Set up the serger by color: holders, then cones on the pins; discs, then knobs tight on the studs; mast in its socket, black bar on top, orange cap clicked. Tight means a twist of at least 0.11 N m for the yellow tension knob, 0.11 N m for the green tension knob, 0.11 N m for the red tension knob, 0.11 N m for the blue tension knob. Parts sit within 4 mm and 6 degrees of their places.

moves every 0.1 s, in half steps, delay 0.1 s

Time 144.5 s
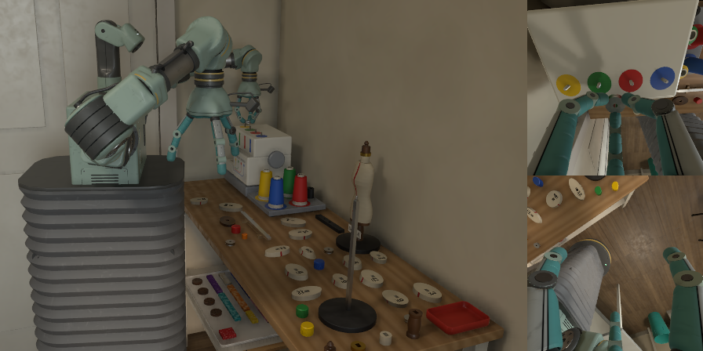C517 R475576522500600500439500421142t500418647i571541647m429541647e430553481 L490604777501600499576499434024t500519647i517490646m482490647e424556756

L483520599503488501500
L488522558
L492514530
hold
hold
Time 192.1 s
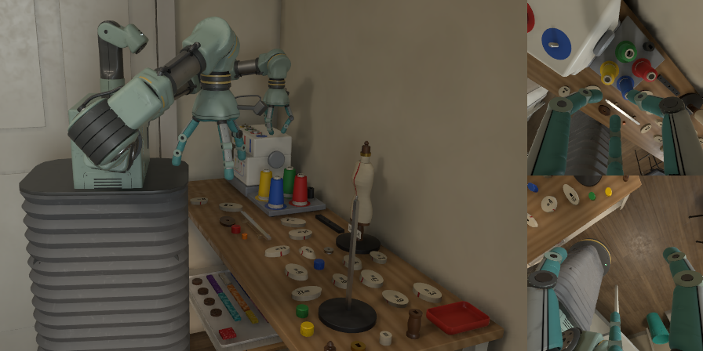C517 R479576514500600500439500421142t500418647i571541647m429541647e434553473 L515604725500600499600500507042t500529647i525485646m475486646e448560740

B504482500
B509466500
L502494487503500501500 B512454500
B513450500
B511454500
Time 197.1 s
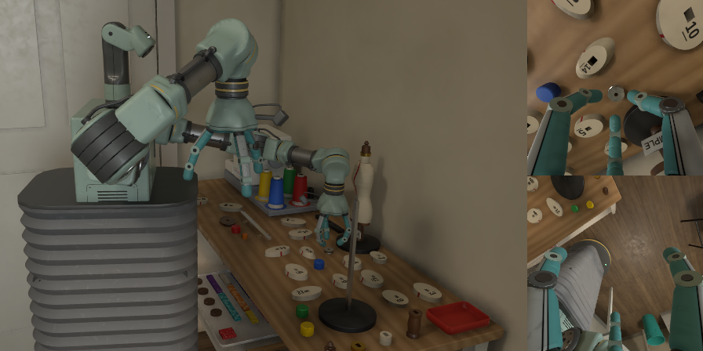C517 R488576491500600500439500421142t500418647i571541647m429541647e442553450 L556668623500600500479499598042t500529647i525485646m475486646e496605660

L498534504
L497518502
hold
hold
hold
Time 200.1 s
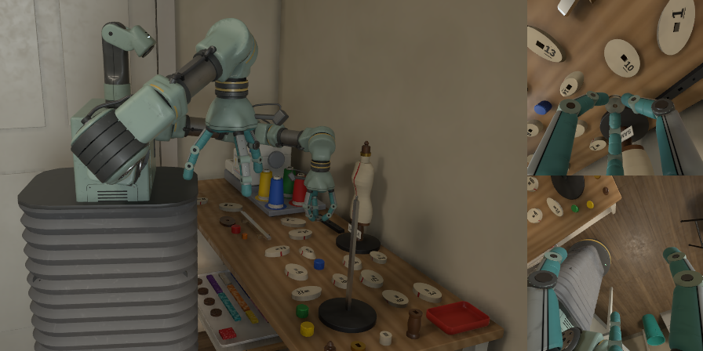C517 R488576491500600500439500421142t500418647i571541647m429541647e442553450 L546651648501600500486500599024t500519646i517491646m481489646e487595688

L445434633501510502500
L445434633501510502500
L445434633501510502500
L445434633500510500500
L445434633500510500500
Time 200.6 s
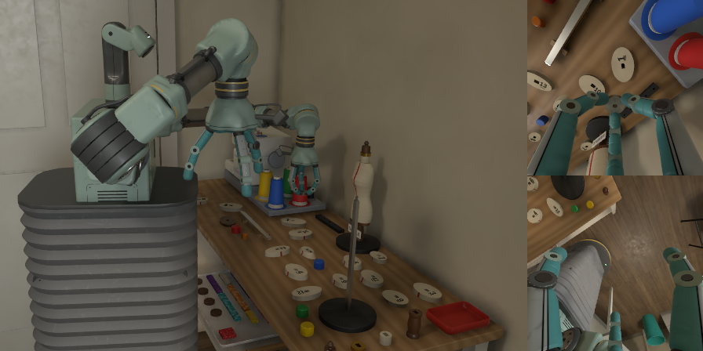C517 R488576491500600500439500421142t500418647i571541647m429541647e442553450 L536639674500600500493500600024t500519646i517491646m481489646e473586706

L446434635500508500500
L445434633500508500500
L446434635500508500500
L445434633500510500500
L445434633500510500500
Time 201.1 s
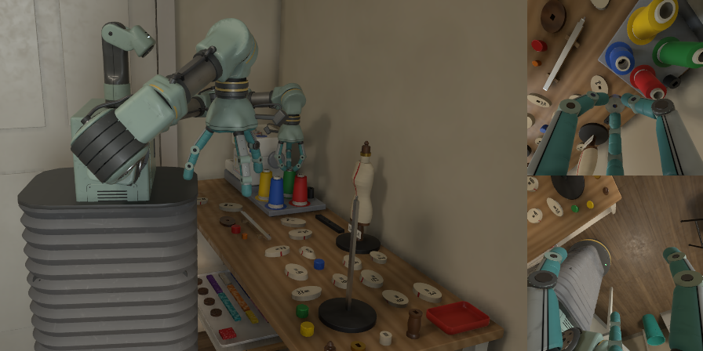C517 R488576491500600500439500421142t500418647i571541647m429541647e442553450 L525627700500600500499500600024t500519646i517491646m481489646e458578719

L445434633500510500500
L445434633500510500500
L445434633500510500500
L446434631500510500500t500496498i493502497m506504497
L446434631500510500500t500497499i495502498m505504498
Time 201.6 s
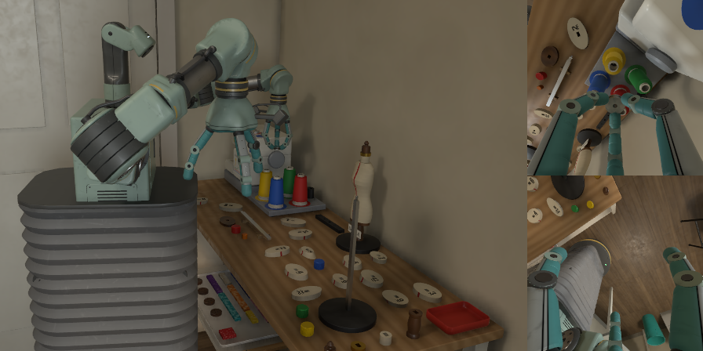C517 R487576491500600500439500421142t500418647i571541647m429541647e443553450 L515615725500600500505500600024t500519646i517490646m481489646e446571724

L445438633500510500500
L446442631
L451464616503510501500m506503498
L461486594503510501500
L473500560t500495498i494503497m507503497
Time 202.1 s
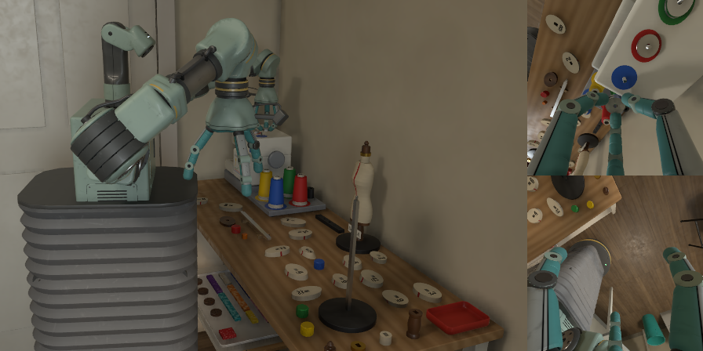C517 R487576491500600500439500421142t500418647i571541647m429541647e443553450 L506606749500600499511500599024t500519646i516490646m481490647e442565725

Lm508504497
hold
hold
hold
hold
hold
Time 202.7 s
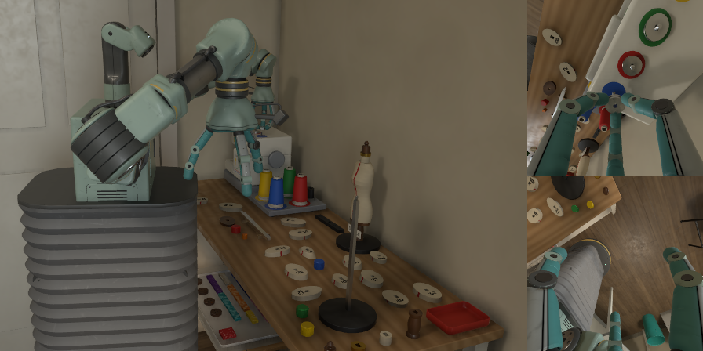C517 R488576491500600500439500421142t500418647i571541647m429541647e443553450 L504606753500600500513500599024t500519646i516490646m481490647e442565725

hold
L498496497
hold
Lt500494498i494504497m509504496
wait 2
Lm508504497
hold
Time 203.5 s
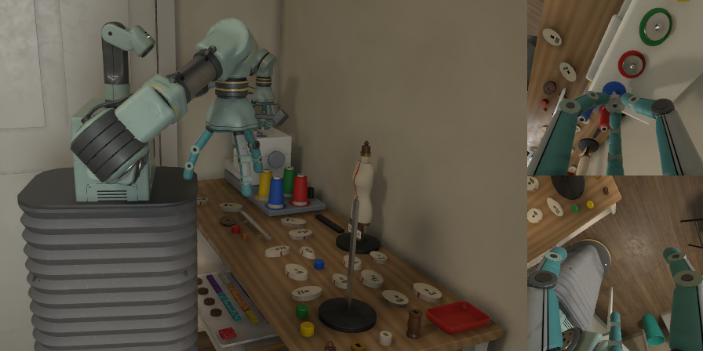C517 R488576491500600500439500421142t500418647i571541647m429541647e443553450 L504606753500600500513500599024t500519646i517491646m482489646e442565725

hold
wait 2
L496500498
L496504498
L495506499
L495508499
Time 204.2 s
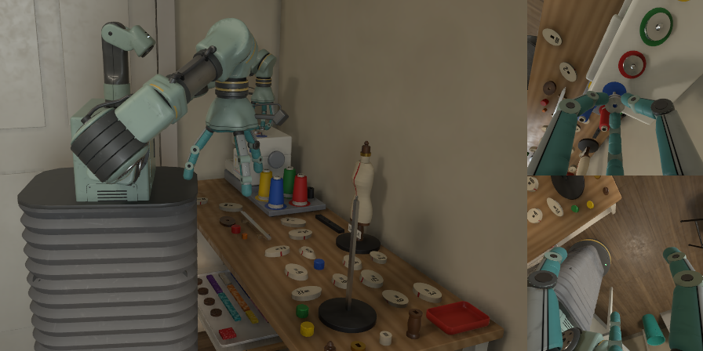C517 R488576491500600500439500421142t500418647i571541647m429541647e443553450 L504607753500600500513500599024t500519646i517491646m481489646e441565725

L493510500
L495510499
L495512499
L497510499
L497512499
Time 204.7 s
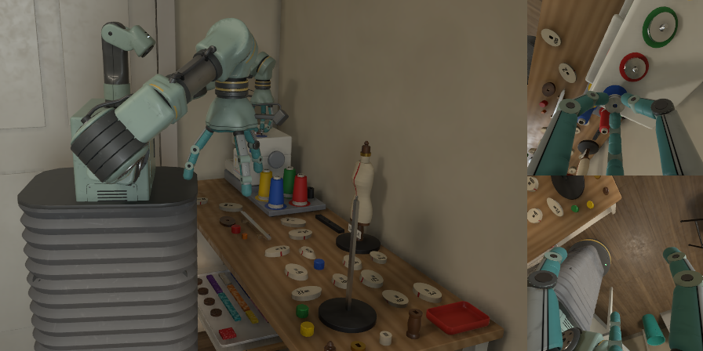C517 R487576491500600500439500421142t500418647i571541647m429541647e443553450 L503610753500600500513500599024t500519646i517491646m481489646e440567726

L497510499i493502497m508505496
L497512499
L497512499
L497512499
L497510499
